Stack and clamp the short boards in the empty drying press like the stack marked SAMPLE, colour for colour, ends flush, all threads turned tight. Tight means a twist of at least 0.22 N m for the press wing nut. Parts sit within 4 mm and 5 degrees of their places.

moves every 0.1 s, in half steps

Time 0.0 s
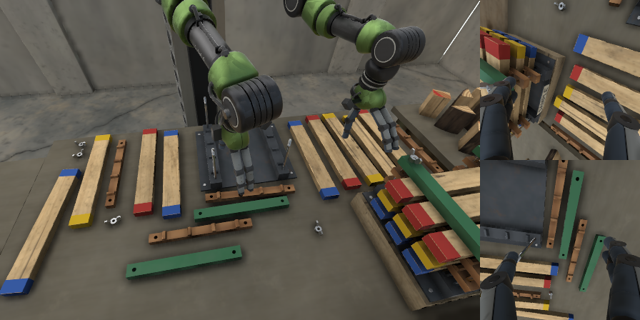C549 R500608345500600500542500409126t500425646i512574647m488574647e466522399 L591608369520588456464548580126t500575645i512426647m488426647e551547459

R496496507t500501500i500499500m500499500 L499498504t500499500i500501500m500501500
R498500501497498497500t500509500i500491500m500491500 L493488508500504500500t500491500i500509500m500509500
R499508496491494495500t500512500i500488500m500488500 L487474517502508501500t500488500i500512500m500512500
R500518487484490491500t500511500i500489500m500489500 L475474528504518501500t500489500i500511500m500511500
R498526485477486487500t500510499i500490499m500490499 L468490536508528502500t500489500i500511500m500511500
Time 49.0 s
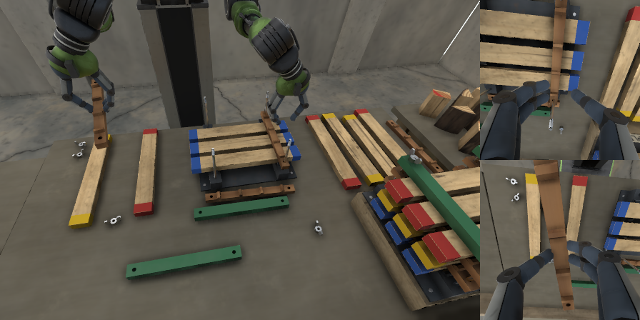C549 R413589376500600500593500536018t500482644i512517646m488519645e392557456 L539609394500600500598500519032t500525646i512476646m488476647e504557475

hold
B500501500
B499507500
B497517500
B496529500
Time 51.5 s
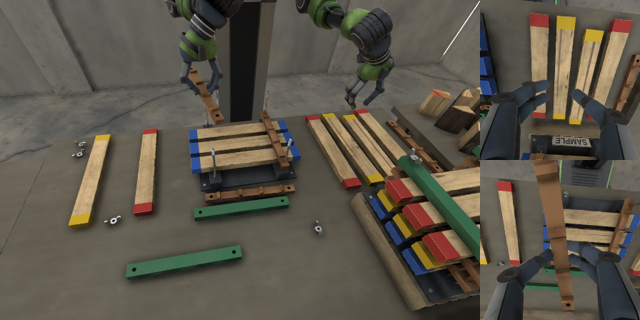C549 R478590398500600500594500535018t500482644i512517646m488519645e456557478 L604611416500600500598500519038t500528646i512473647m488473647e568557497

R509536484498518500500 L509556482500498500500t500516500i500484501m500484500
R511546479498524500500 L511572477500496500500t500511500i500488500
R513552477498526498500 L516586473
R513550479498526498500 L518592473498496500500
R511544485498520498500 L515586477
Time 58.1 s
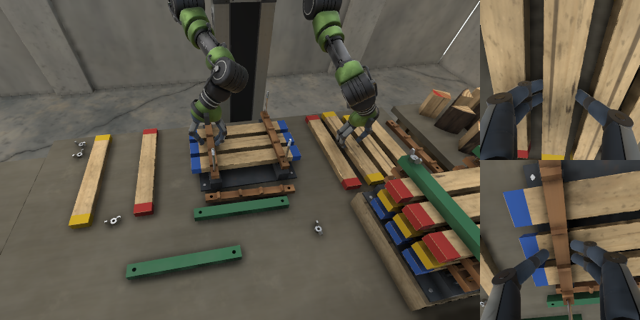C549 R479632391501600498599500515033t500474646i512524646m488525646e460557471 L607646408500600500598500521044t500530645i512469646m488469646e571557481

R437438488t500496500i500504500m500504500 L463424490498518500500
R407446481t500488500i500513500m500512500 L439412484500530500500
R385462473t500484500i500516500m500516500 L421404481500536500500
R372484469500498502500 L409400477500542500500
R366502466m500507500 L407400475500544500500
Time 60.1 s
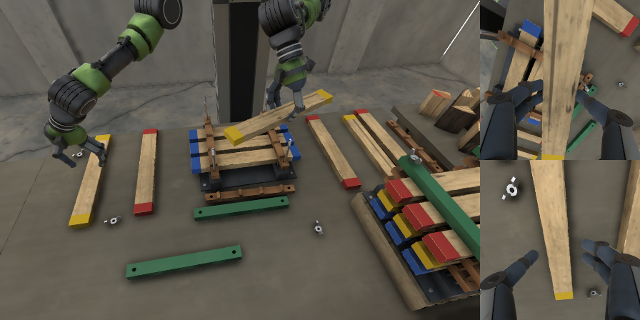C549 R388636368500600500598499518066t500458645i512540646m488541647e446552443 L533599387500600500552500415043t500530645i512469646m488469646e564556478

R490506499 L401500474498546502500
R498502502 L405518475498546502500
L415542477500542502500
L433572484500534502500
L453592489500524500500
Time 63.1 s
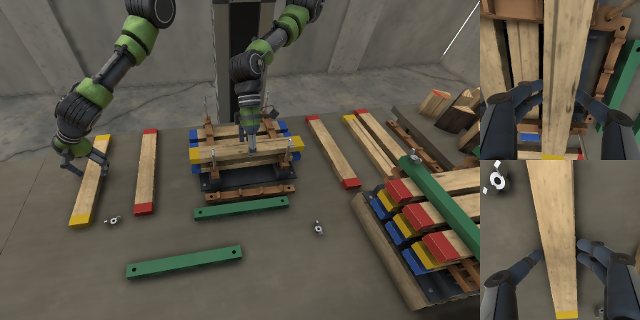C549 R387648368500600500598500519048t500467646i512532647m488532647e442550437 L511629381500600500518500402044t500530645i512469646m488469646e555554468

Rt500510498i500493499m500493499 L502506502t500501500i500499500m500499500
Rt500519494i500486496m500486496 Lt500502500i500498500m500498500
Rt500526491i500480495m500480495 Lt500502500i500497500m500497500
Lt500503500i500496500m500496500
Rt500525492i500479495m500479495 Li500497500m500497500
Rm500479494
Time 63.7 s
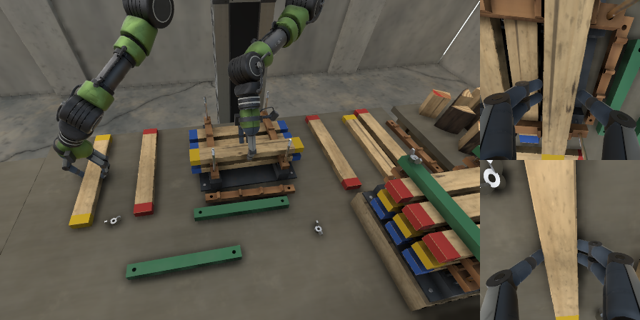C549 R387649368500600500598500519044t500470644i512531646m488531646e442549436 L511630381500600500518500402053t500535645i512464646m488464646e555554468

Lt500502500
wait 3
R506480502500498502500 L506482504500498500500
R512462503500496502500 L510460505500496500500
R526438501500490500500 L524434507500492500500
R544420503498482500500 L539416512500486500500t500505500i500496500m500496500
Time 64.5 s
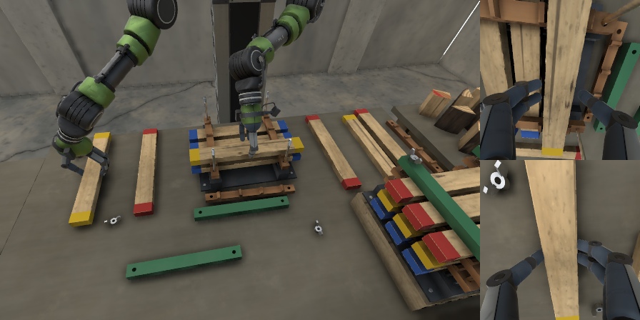C549 R389645368500600500598500521044t500470644i512531646m488531646e445551440 L512625381500600500520500402055t500537645i512464646m488464646e556554470

R572408504498470500500 L557404515500480500500i500495500m500495500
R594404507500462500500 L571396518500474500500
R608406510500456500500 L585400521500468500500
R613408513500454500500 L595410523500464500500
R615410517500454498500 L607440524502458500500
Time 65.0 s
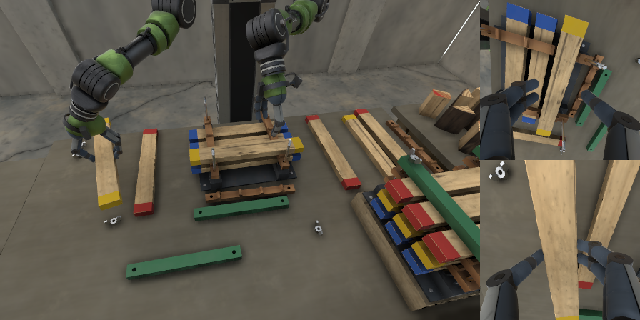C549 R407626369499600500589501545044t500470644i512531646m488531646e456556456 L526605384499600499538500408064t500541645i512460646m488460646e562556476

R615412521500454498500 L615470527502456498500
R615412525500454498500 L621502527500454498500
R615414529500454498500 L623522529500454498500
R614414533500456498500 L625536529500452498500
R616418537500456498500 L623542529500452500500
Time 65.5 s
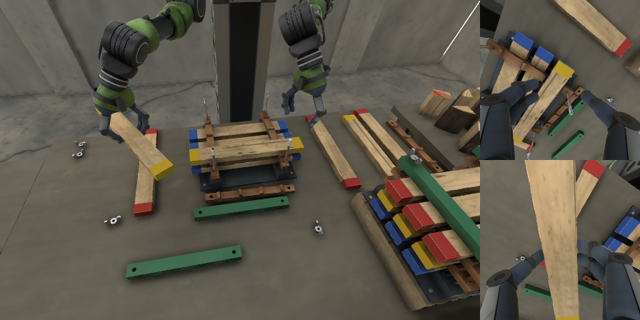C549 R430609374500600500570500571044t500470644i512531646m488531646e461557471 L551605389499600500566500425064t500541645i512460646m488460646e567557484

R620432541498454498500 L623546529500452500500
R624450547498452498500 L623544529500452498500
R625476553500452498500 L623544529500452498500
R627498557500452498500 L623544529500454498500
R625522559500452498500 L621546529500454498500
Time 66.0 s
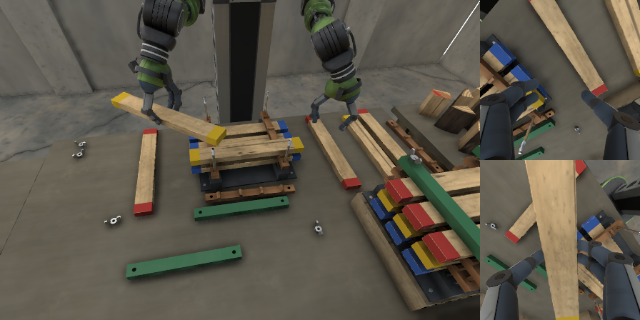C549 R455600384500600500543500590044t500470644i512531646m488531646e460556485 L576614395499600500587501451064t500541645i512460646m488460646e569557489

R623538561500454498500 L621546529500454498500
R618550565500456498500 L621546529500452498500
R616556567500458498500 L623544527498452498500
R614558569500458498500 L623544527498452498500
R612558571500460498500 L621544527500454498500
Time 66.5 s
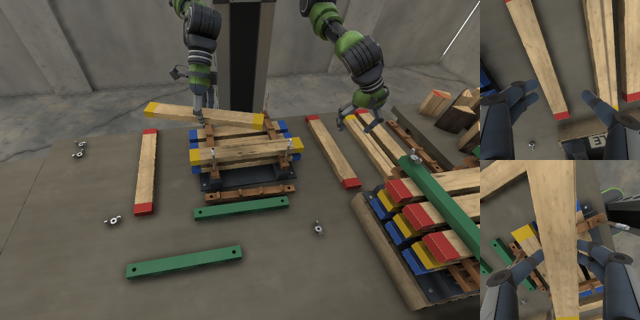C549 R480609396500600500513500599044t500470644i512531646m488531646e451553495 L601624400499600500599501483064t500541645i512460646m488460646e570557488

R608556572500460498500 L615542527500456498500
R602554570500464498500 L609540526500458498500
R589548563500468498500 L593540523500464498500
R575544554500474498500 L577538518500470498500
R554538541500480498500t500524493i500478494 L555534515500478498500
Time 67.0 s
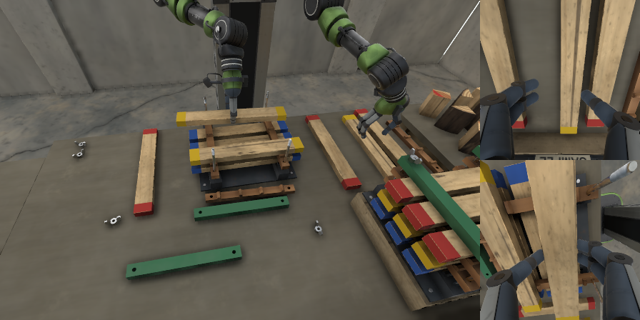C549 R500620410500600500487500599044t500470644i512531646m488531646e441552491 L623633405500600500599500512064t500541645i512460646m488460646e573557480

R538530528500486498500 L537528510500484498500
R521518517 L520518507
hold
R504502504 L502502504
L500500502
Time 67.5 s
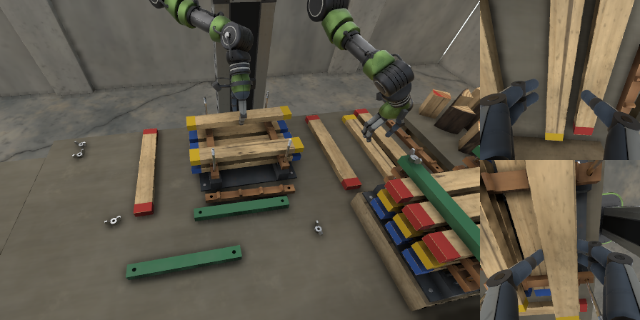C549 R505624413501600500481500598044t500470645i512531646m488531646e440553489 L628637406500600500598500519064t500541645i512460646m488460646e575556478

hold
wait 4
R498500502 L496498500
R496500502
hold
R498498502
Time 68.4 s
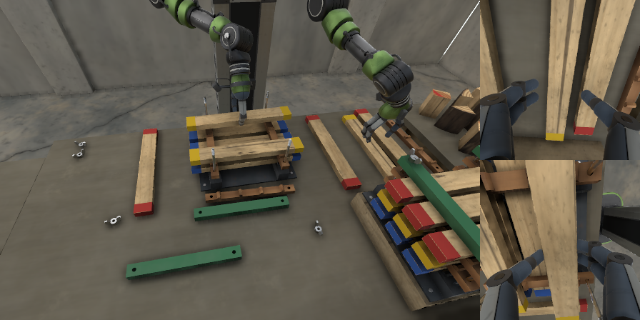C549 R505624413501600500481500598044t500470645i512531646m488531646e440553489 L628637406500600500598500518064t500541645i512460646m488460646e575556477

hold
hold
R500508504500500502500 L498514502
R500516504 L496532504
R500524504500500504500 L494548504
R500526502 L496552502t500496500i500504500m500504500
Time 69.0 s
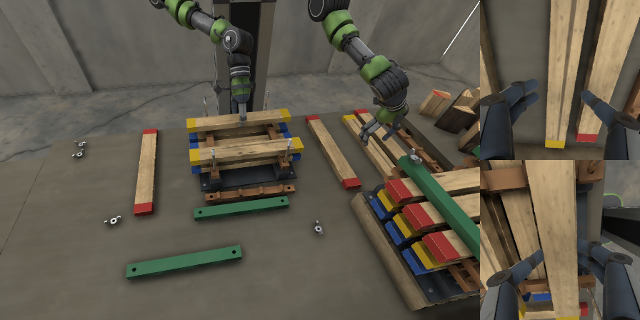C549 R505627414499600500481500598044t500470645i512531646m488531646e440553488 L627642406500600500598500519064t500541645i512460646m488460646e576556476

R500526502 L498544500t500488500i500512500m500512500
R498524502t500518495i500483495m500484496 L498534502i500512500m500512500
Rt500506499i500494499m500494499 L500520502t500497500i500502500m500502500
R498506502t500499500i500501500m500501500 Lt500496499i500502499m500502499
Rt500498500i500502500m500502500 Lt500495499
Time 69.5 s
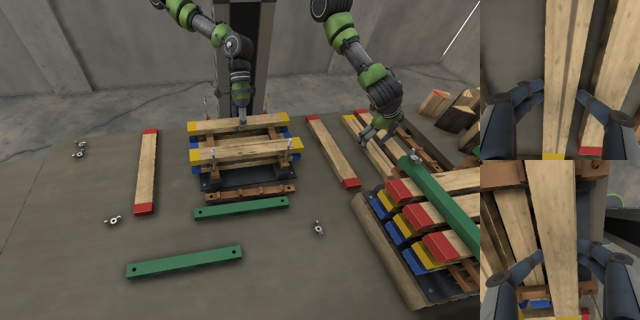C549 R505631414499600500481500598047t500468645i512532646m488532646e441553488 L627648406500600500598500519047t500533645i512468646m488468646e577556474

Rt500497500i500503500m500503500 Lt500492499i500506499m500505499
Rt500497500i500503500m500503500 Lt500492499m500506499
R500500502i500503500m500503500 Lt500492499i500507499m500507499
Lt500492499i500508499m500508499
Rt500499500 Lt500491499
Lt500490498i500509499m500509499
Rt500499500 Lt500489498
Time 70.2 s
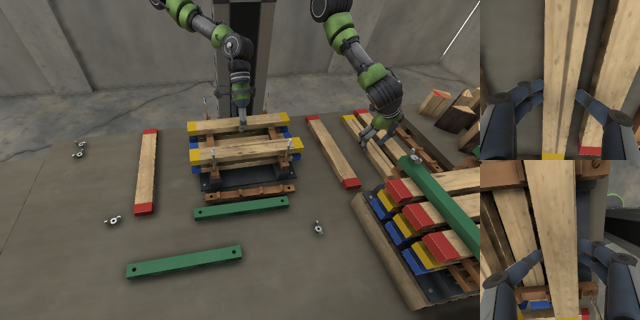C549 R505631414499600500481500598055t500464645i512535646m488536646e441553487 L627648406500600500598500518045t500531645i512469646m488469646e577556474

Lt500488497i500510498m500510498
hold
Lt500486497i500512498m500512498
hold
Lt500485496i500513497m500513497
Lt500484496
R498490502 L498490502t500483495i500514497m500514497
R494472504498502500500 L494476502500502500500
R483450509498508500500 L488452499500504500500t500481494i500515496m500515496
R467430518500516500500 L478426499500508500500
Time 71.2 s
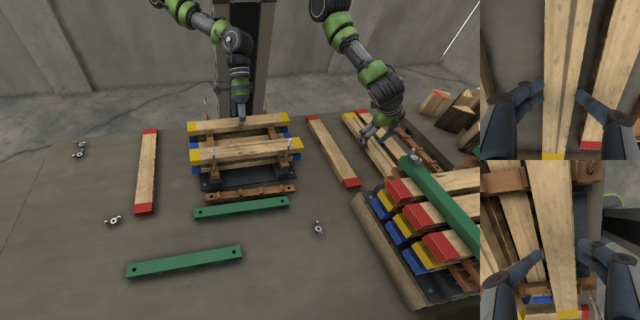C549 R504626414499600499484501599055t500464645i512535646m488536646e439553489 L626644406500600500599500517044t500530645i512469646m488469646e576556475

R448416529500526500500 L460406500500514500500t500480494i500517496m500517496
R432408536500536500500 L438396498500524500500
R419408543500542500500 L416398497500532500500t500478493i500518495m500518495
R413408545500546500500 L398406494500538502500
R411420547500546500500 L388416494500542502500t500477493i500520495m500520495
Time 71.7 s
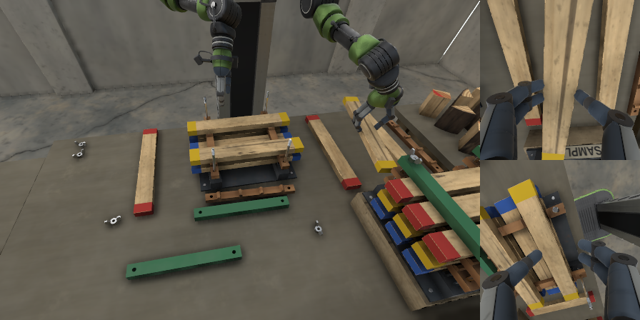C549 R489608422499600500510501599055t500464645i512535646m488536646e430547498 L611624405500600500600500498044t500530645i512469646m488469646e570557486

R411436547500546500500 L384420491500544502500
R411460547500546500500 L384422491500544500500t500476492i500521494
R411480547502548500500 L384422493500544500500
R413496545502546500500 L382424493500544502500
R417506543500544500500 L382424493500544502500
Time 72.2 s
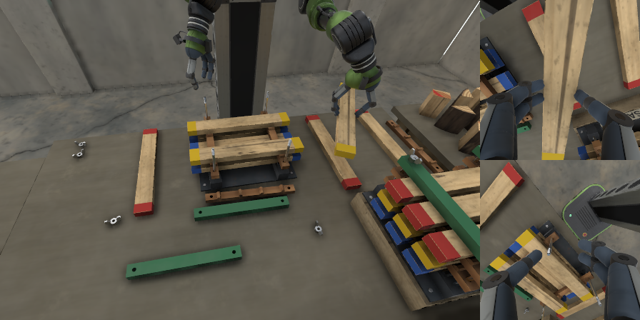C549 R471601431500600500542500591055t500464645i512535646m488536646e425538513 L587608403501600500594499467044t500530644i512469646m488469646e569557495

R426512540500540502500 L380430493500546502500
R436512536500534502500 L378440491500546502500
R448512529500528502500 L374456491500548502500
R461510522500522500500 L372474491500548502500
R473506514500514500500 L372496491500550502500
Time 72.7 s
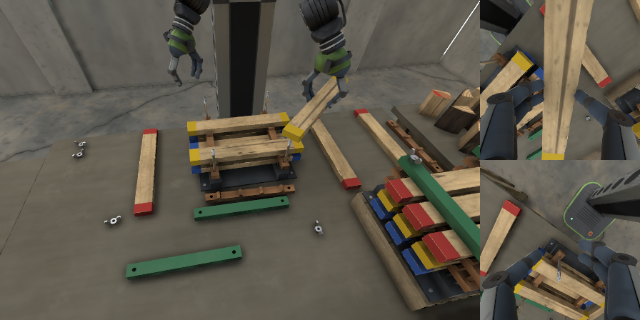C549 R459604437500600500561500579055t500464645i512535646m488536646e432532526 L562598401500600500578499438044t500530644i512469646m488469646e571557494

L372516491500548502500
L372534489500548502500
L372548489500548502500
L372558489500548502500
L372562491500548502500
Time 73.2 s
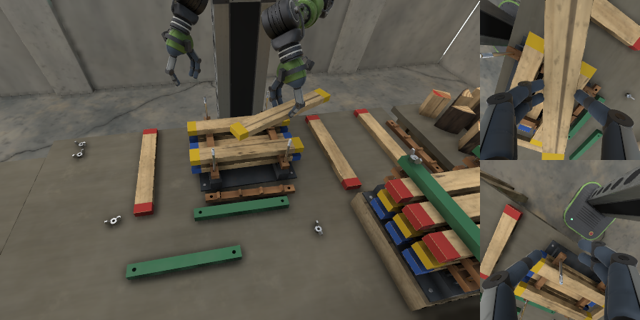C549 R457604438500600500562500578055t500464645i512535646m488536646e435531529 L536606399500600500553500415044t500530644i512469646m488469646e569557490

L376562491500548502500
L382560491500546502500
L394558492500540502500
L408554493500534502500
L430546496500526502500
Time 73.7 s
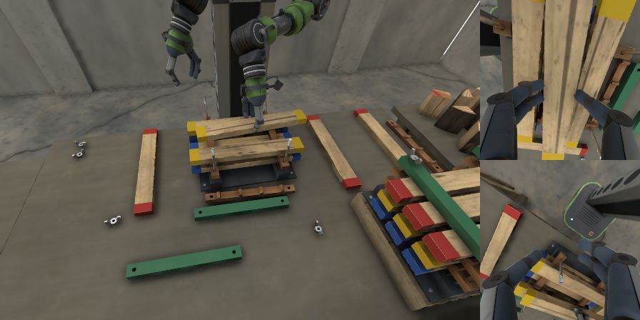C549 R457604438500600500562500578055t500464645i512535646m488536646e435531529 L513618398500600500526500403044t500530644i512469646m488469646e563557482

L450536497500520502500
L470526498500512502500
L484514499
hold
L498500502
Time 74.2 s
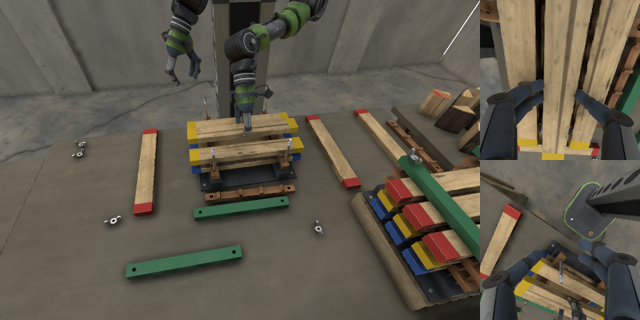C549 R457604438500600500562500578055t500464645i512535646m488536646e435531529 L508623397500600500519500402044t500530644i512469646m488469646e560556479

hold
hold
hold
L502498500
hold
R502500500 L504498500
L504498500
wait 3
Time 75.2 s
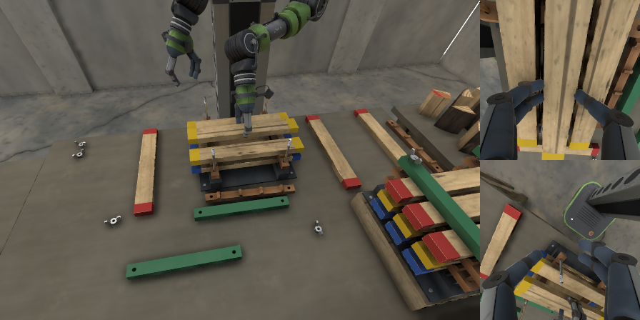C549 R457604438500600500562500578055t500464645i512535646m488536646e435531529 L508623397500600500519500402044t500530644i512469646m488469646e561556479

L502508502
L502516502
L502524502
L502526502
L500524502
